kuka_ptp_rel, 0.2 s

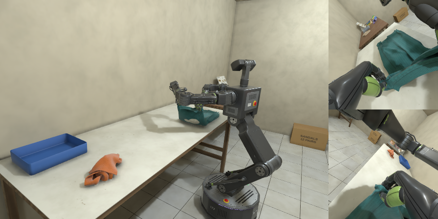R joints 88 3 -83 104 91 -50 -3, 278 206 981, -4 17 -99, -23 96 17, 2, tips 15 45 121, 21 61 125, 3 61 124, -13 57 122, -27 58 109. L joints 86 63 -75 93 113 -73 -42, 483 264 983, 0 0 -100, -32 95 0, 0, tips 15 -46 121, 19 -61 126, 3 -59 125, -13 -54 121, -27 -56 109. Torso joints 371. Base. Camera -804 1565 1438, 73 -63 -27, -64 -76 5

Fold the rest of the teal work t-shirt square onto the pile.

R: PTP_REL {A1 0.95, A2 2.80, A3 2.14, A4 1.73, A5 2.51, A6 -1.84, A7 -1.03}
R: GRIP(0.0)
L: PTP_REL {A1 1.77, A2 -2.83, A3 0.60, A4 -0.68, A5 -0.67, A6 -1.11, A7 3.04}
